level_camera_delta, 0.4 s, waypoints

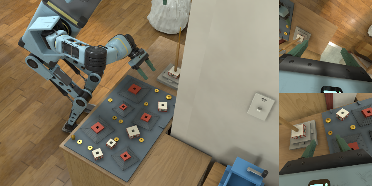R 81 1288 1270, 62 68 -40, -55 1 -83, 66. L 172 1012 1580, 0 100 0, 29 0 96, 110. Base. Camera 2143, 2 75 66, 100 -2 0

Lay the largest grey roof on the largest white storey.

R427509448499499501498 L500501500500500500500 B500500500
